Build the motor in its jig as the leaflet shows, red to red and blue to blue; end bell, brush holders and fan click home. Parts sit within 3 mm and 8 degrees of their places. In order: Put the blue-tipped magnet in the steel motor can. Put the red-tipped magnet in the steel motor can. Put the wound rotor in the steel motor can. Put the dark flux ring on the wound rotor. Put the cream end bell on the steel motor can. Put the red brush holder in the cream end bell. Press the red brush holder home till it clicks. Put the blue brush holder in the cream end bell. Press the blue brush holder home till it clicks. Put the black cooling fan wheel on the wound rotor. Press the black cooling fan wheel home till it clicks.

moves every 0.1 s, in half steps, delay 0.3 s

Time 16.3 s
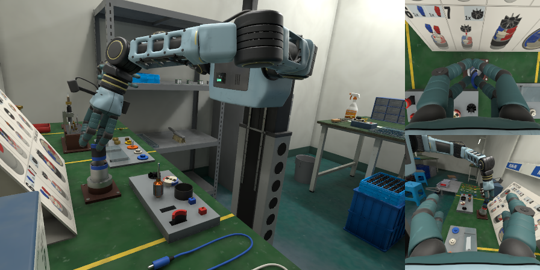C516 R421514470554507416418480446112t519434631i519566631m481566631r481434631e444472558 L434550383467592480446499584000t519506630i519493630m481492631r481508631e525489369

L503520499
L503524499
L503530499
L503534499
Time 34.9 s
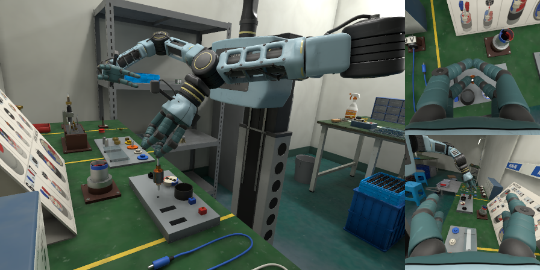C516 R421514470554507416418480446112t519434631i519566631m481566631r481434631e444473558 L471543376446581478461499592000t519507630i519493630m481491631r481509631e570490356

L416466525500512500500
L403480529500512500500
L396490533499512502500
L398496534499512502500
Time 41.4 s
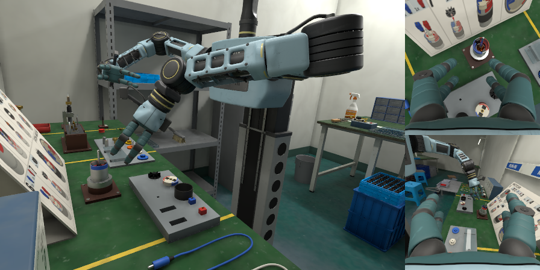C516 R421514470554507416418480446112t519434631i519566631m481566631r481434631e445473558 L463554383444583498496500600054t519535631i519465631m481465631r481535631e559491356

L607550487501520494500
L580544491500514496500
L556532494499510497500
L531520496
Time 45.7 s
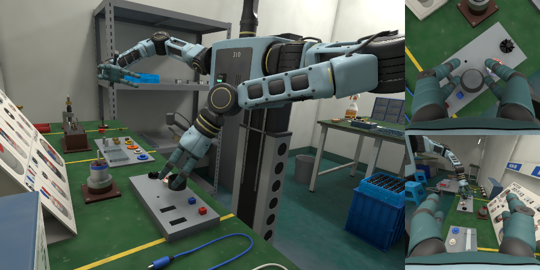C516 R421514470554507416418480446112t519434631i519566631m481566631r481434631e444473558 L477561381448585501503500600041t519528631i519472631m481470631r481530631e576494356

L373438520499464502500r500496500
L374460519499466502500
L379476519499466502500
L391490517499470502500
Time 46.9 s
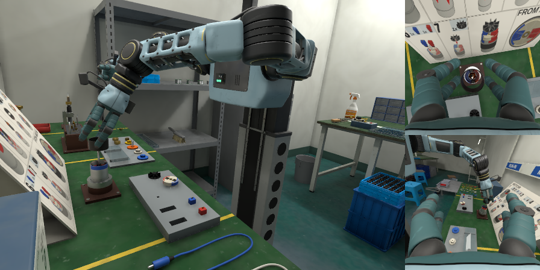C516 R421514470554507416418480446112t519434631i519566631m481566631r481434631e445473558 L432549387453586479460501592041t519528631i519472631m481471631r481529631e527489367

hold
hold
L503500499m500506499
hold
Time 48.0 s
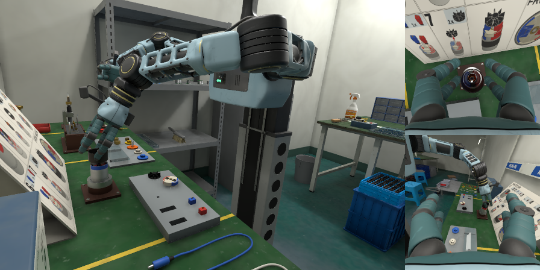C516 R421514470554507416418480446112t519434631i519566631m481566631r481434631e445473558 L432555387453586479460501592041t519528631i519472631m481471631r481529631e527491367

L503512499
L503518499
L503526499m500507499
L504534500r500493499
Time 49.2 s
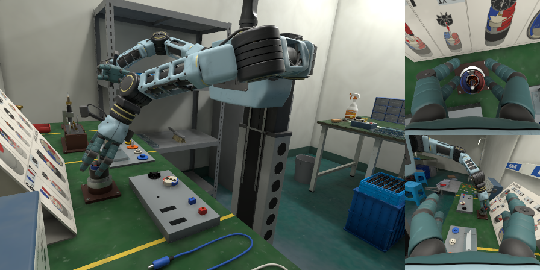C516 R421514470554507416418480446112t519434631i519566631m481566631r481434631e445473558 L432566386454586479460501592041t519528631i519472631m481471631r481529631e525495369

Lt500506500i500494500m500501500r500500499
Lt500507500i500493500m500499500r500501499
Lm500498500r500502500
Lm500498500r500502500
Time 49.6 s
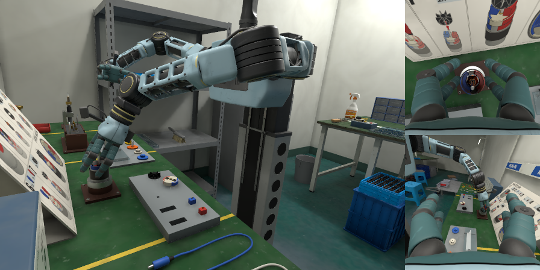C516 R421514470554507416418480446112t519434631i519566631m481566631r481434631e444473558 L432566386454586479460501592046t519531631i519469631m481471631r481530631e525495369

Lm500497500r500503500
Lm500496500r500504500
hold
Lr500502501
hold
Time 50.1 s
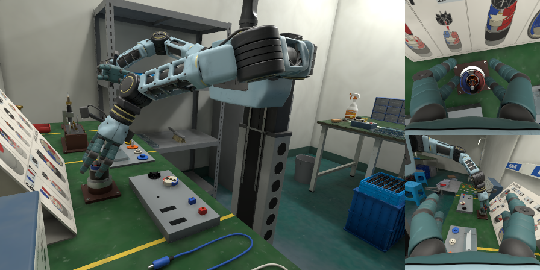C516 R421514470554507416418480446112t519434631i519566631m481566631r481434631e444473558 L432566386454586479460501592054t519535631i519465631m481468631r481533630e525495369

Lm500499500
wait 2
L502492501
L504482500
L512464502502502496500
L528450503504506493500
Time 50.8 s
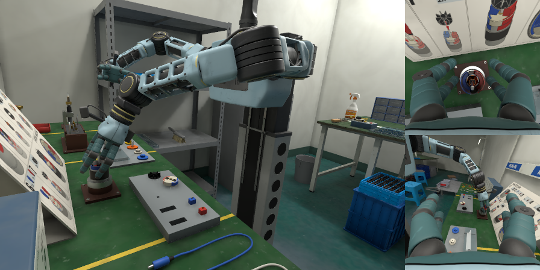C516 R421514470554507416418480446112t519434631i519566631m481566631r481434631e444473558 L432566386454586479460501592054t519535631i519465631m481465631r481535631e525495369

L554450506506510485500
L581458510508516477500
L611476514511520467500
L632494516513524459500
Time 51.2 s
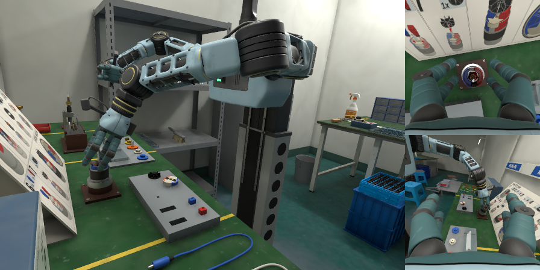C516 R421514470554507416418480446112t519434631i519566631m481566631r481434631e444473558 L437559387457589483464501593054t519535631i519465631m481465631r481535631e528492367

L645520521513526455500
L650540521512526452500
L639556520510526456500
L622562518508522459500
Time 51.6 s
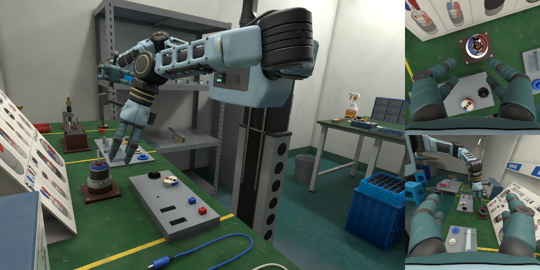C516 R421514470554507416418480446112t519434631i519566631m481566631r481434631e444473558 L455558390473596492475501597054t519535631i519465631m481465631r481535631e538489361

L593554513505518469500
L565540510503512477500e506510497
L537522506e504504497
L519510503e499498502
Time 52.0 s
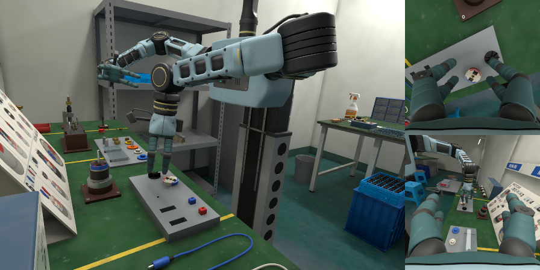C516 R421514470554507416418480446112t519434631i519566631m481566631r481434631e444473558 L476567393494600499488500599055t519535631i519465631m481465631r481535631e544492359

hold
hold
hold
L504510500t500495500i500505500m500505500r500495500
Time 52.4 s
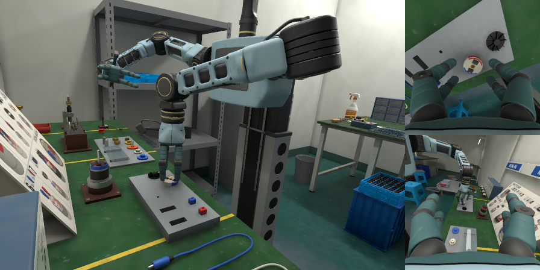C516 R421514470554507416418480446112t519434631i519566631m481566631r481434631e444473558 L481570394500600500491500600055t519535631i519465631m481465631r481535631e545492359

L504522500
L504528502t500495500i500505500
L502530501t500490498i500515497m500515497r500484496
L502526501t500499500i500502500m500502500r500498500
L502520501m500499500r500501500
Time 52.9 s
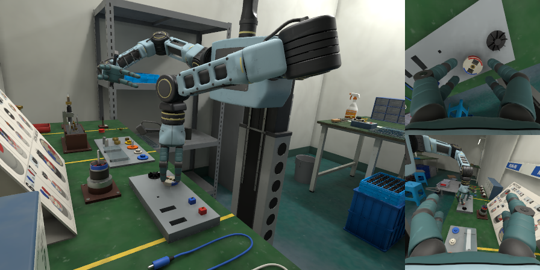C516 R421514470554507416418480446112t519434631i519566631m481566631r481434631e445473558 L481572394500600500491500600047t519531631i519468631m481469631r481531631e544493359

Lr500506501
L503506499i500497501
hold
L503500499
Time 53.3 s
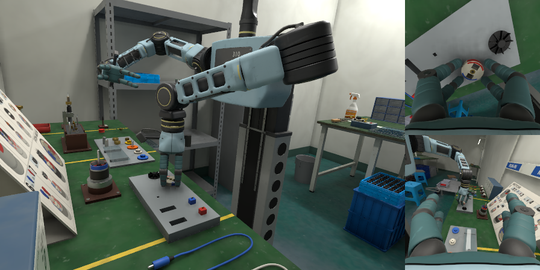C516 R421514470554507416418480446112t519434631i519566631m481566631r481434631e445473558 L481576394500600500491500600040t519529631i519473630m481473631r481527631e544495359

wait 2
Lt500488500i500512500m500511500r500489500
hold
Lt500489500i500512500m500511500r500489500
Lt500497499i500507498m500506499r500494499
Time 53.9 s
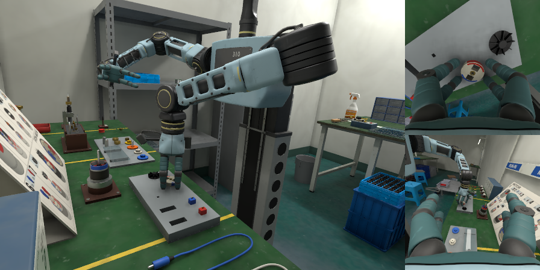C516 R421514470554507416418480446112t519434631i519566631m481566631r481434631e444473558 L481577394500600500491500600039t519527631i519472631m481473631r481528631e544495359

Lt500492496i500515494m500514495r500487495
Lt500486494i500523490m500522491r500478491
Lt500485494i500523490m500523490r500477490
Lt500487495
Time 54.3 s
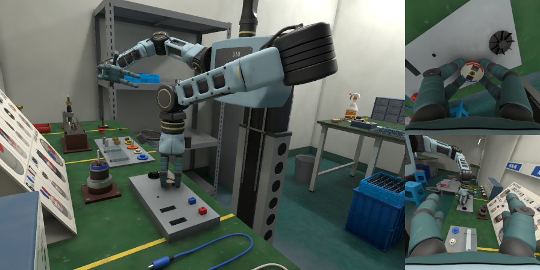C516 R421514470554507416418480446112t519434631i519566631m481566631r481434631e444473558 L481577394500600500491500600023t519519631i519481631m481480631r481520631e544495359

Lt499490497i500518493m500517493r500482493
Lt499492498i500514495m500514495r500486495
hold
hold
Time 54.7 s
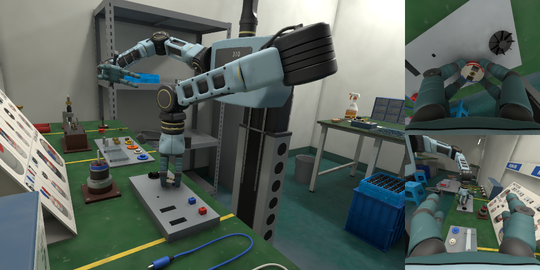C516 R421514470554507416418480446112t519434631i519566631m481566631r481434631e445473558 L481577394500600500491500600020t519518630i519482631m481482630r481519630e544495359

L500492500r500485494
L496482500500502500500
L481466497500508500500
L462448495500518500500
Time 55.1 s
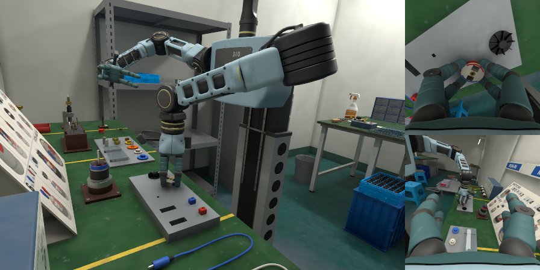C516 R421514470554507416418480446112t519434631i519566631m481566631r481434631e445473558 L481576394500600500491500600021t519519630i519482631m481482630r481519631e544495359

L435426490500528500500
L411410488500538500500
L392406485500546500500
L381410484500550500500
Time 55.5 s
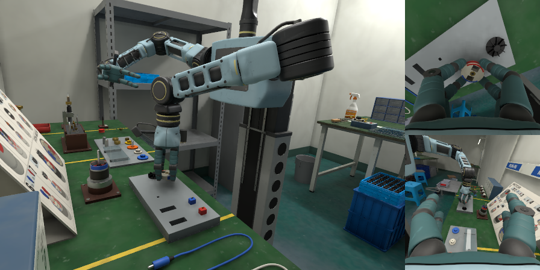C516 R421514470554507416418480446112t519434631i519566631m481566631r481434631e444473558 L475569393500600500499500600021t519519630i519482631m481482630r481519630e541492360

L377426484500552500500t500490496i500517493m500516493r500482493
L377442484499552502500t500488496i500519492m500519492r500480492
L389464486499548502500t500487495i500521491m500521491r500478491
L405480487499542502500t499487495r500478490
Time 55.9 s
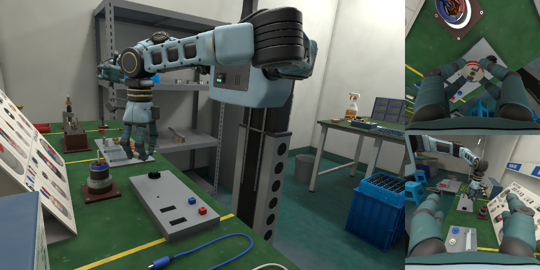C516 R421514470554507416418480446112t519434631i519566631m481566631r481434631e445473558 L456554391501600500527500596021t519518630i519482631m481482630r481519630e528488367

L430494492499532502500
L452504492498522504500
hold
hold
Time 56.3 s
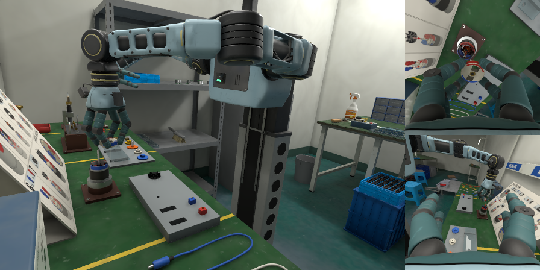C516 R421514470554507416418480446112t519434631i519566631m481566631r481434631e445473558 L438550389501600500550499587020t519518630i519482630m481482630r481519630e514489379

Lt499493498i500514495m500514495r500486495
L501500498
hold
L503500499t499492497
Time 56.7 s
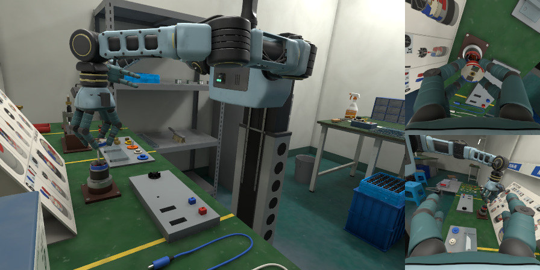C516 R421514470554507416418480446112t519434631i519566631m481566631r481434631e445473558 L435550388500600500554500584020t519518630i519482630m481482630r481519630e512489381

hold
L505502498
L505504498500502500500
L503506499
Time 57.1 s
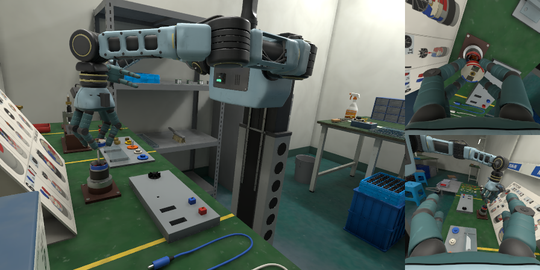C516 R421514470554507416418480446112t519434631i519566631m481566631r481434631e445473558 L435551388500600499554500584021t519519630i519482631m481482630r481519630e512490381

L503508499
L503510499
L504514500
L504518500
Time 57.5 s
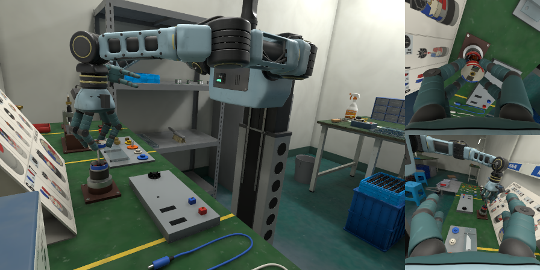C516 R421514470554507416418480446112t519434631i519566631m481566631r481434631e445473558 L435552388500600500555500584021t519519630i519482631m481482630r481519630e512490382

L504524500
L503530499
L503534499
L503534499
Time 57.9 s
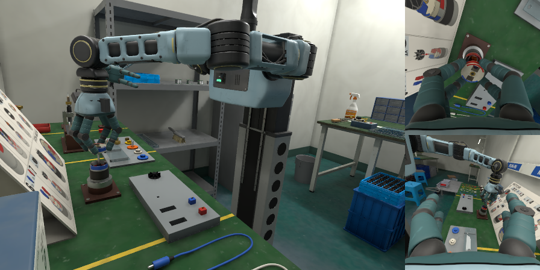C516 R421514470554507416418480446112t519434631i519566631m481566631r481434631e445473558 L435555388500600499555500584021t519519630i519482631m481482630r481519630e511491382

L504530500
L504522500
L504514500
hold
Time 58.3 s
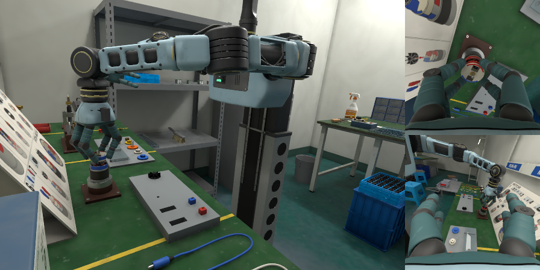C516 R421514470554507416418480446112t519434631i519566631m481566631r481434631e445473558 L435561388500600499555500584021t519519630i519482631m481482630r481519630e511494382

hold
L503500499i501514495m501514494r501485494
hold
hold
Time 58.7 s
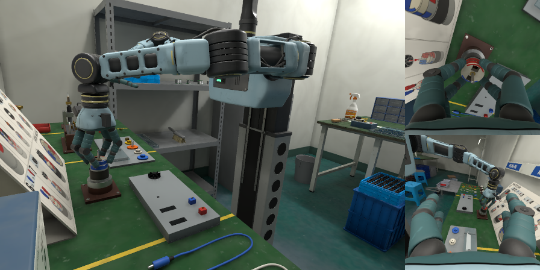C516 R421514470554507416418480446112t519434631i519566631m481566631r481434631e445473558 L435562388500600499555500584021t519519630i519482631m481482630r481519630e511495382

L503502499
L503506499
L503510499
L503514499t500490497i501516494m501517494r501482493
L503520499t500489496i501519492m501519492r501480491
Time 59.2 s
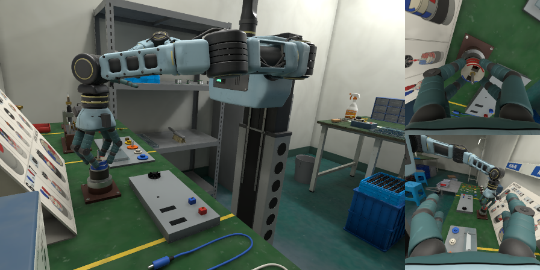C516 R421514470554507416418480446112t519434631i519566631m481566631r481434631e445473558 L435563388500600499555500584021t519519630i519482631m481482630r481519630e511495382

L503524499t500487496i501521491m501521491r501478491
L503526499t499488496i501521491m501521491r501478491
L503528499t499487496i500521491r500479492
hold
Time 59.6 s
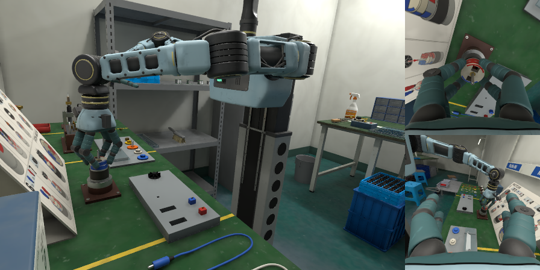C516 R421514471554507416418480446112t519434631i519566631m481566631r481434631e444473558 L435563388500600499555501584019t519518630i519482630m481482630r481518630e511496383

hold
hold
hold
L503518499
L503510499
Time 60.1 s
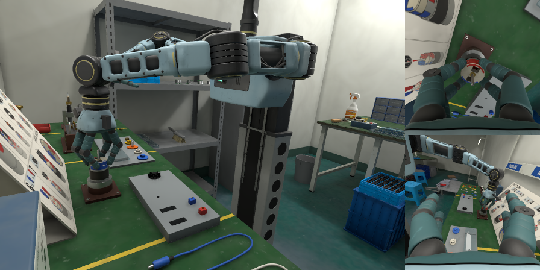C516 R421514471554507416418480446112t519434631i519566631m481566631r481434631e444473557 L435563388499600499555501584019t519518630i519483630m481482629r481518630e510496383

L503502499
L503496499
hold
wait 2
Lt499490497i500516494m500515495r500483494
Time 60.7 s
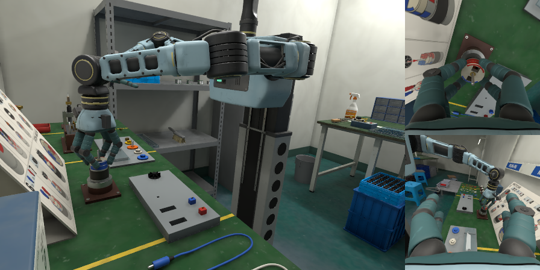C516 R421514470554507416418480446112t519434631i519566631m481566631r481434631e444473558 L435563388500600500555500584019t519518630i519483630m481482629r481519630e511496383

L503498499t500497499i500506498m500505498r500494498
Lt500501500i500499500m500499500r500501500
Lt500503500i500497500m500497500r500503500
Lt500505500i500496500m500496500r500505500
Lt499508500i500492500m500492500r500507500
Lt499508501i500492501m500492501r500508501
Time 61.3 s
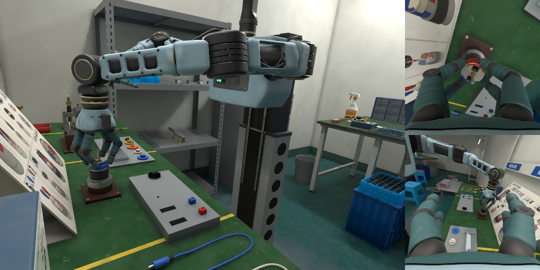C516 R421514470554507416418480446112t519434631i519566631m481566631r481434631e445473558 L435563388500600500555500584023t519520630i519481630m481481630r481521630e511496382

Lt499504501i500495501m500495501r500504501
hold
Li500499500
hold
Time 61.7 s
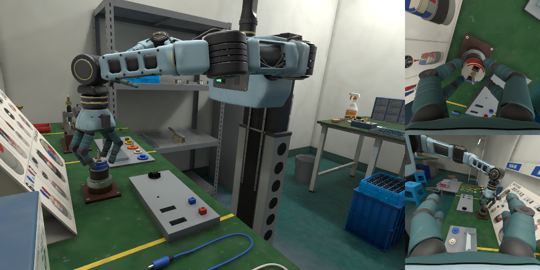C516 R421514470554507416418480446112t519434631i519566631m481566631r481434631e445473558 L435563388500600499555500584040t518528631i519472631m481472631r481528631e511496382

hold
hold
hold
L504500500
hold
hold
L505498498
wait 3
L503492499
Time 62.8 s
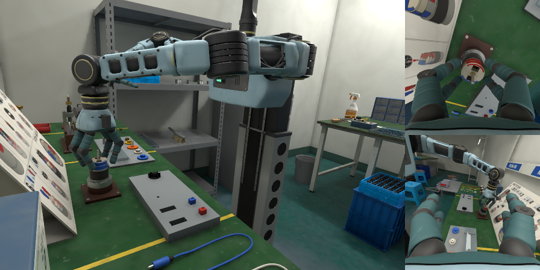C516 R421514470554507416418480446112t519434631i519566631m481566631r481434631e445473558 L435563388500600499555500584040t518528631i519472631m481472631r481528631e511496382

L504482500
L504468500
L511462497501500503500
L528466490503504504500
L551476482505508507500
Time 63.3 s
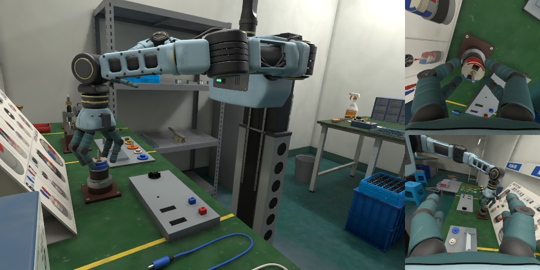C516 R421514470554507416418480446112t519434631i519566631m481566631r481434631e445473558 L435561387500600499555500584040t518528631i519472631m481472631r481528631e511494382

L584488470509514512500e588484416
L612494460514520517500
L636498455517524518500
L646500451519526519500
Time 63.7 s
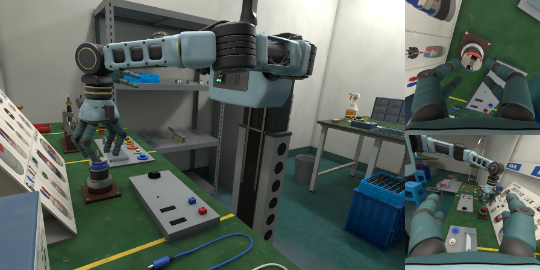C516 R421514470554507416418480446112t519434631i519566631m481566631r481434631e445473558 L442556385496600501558501581040t518528631i519472631m481472631r481528631e520491373

L652500450520526518500
L653506448521526516500
L653518448521528516500
L648532448523528517500
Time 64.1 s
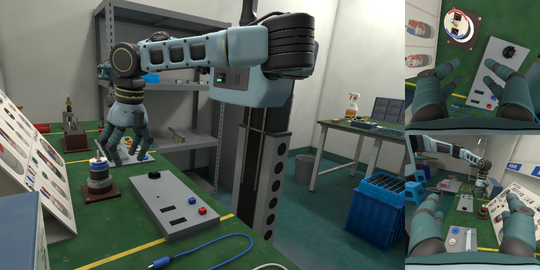C516 R421514470554507416418480446112t519434631i519566631m481566631r481434631e444473558 L461556378486598511568501574040t518528631i519472631m481472631r481528631e547492358

L636550453522524514500
L620560458518522512500
L592554468514516508500
L564540478509512505500
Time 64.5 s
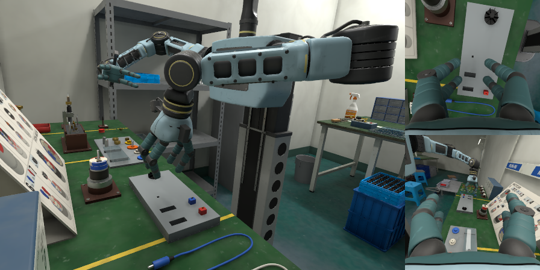C516 R421514470554507416418480446112t519434631i519566631m481566631r481434631e444473558 L485559370479595525578501562040t518528631i519472631m481472631r481528631e575495356

L537522490
hold
hold
hold
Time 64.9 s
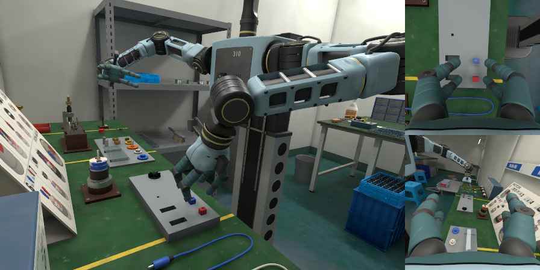C516 R421514470554507416418480446112t519434631i519566631m481566631r481434631e444473558 L500567365477591534583500555040t518528631i519472631m481472631r481528631e586496359

hold
hold
hold
L500498500
L499498502
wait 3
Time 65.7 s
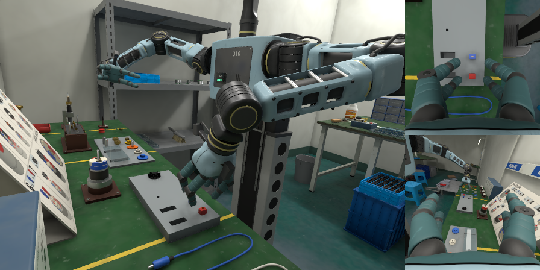C516 R421514470554507416418480446112t519434631i519566631m481566631r481434631e444473558 L501568365477591535584500555040t518528631i519472631m481472631r481528631e586496359

L501510503t500495500i500505500m500505500r500494500
L501520503502500501500
L501528503t500495500i500505500
L502528501t500498500i500502500r500498500
L502526501t500490497i500515495m500515496r500484495
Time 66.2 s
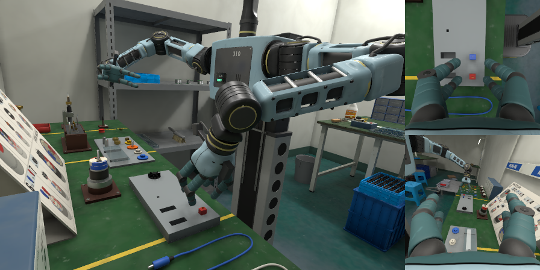C516 R421514470554507416418480446112t519434631i519566631m481566631r481434631e444473558 L501569365477591535584500555034t518524631i519475631m481475631r481525631e586497358

L502520501t500498500i500503500m500503500r500498500
Lt500489497i500516495m500515495r500484495
Lt500503501i500496502m500496502r500505502
Li500495502
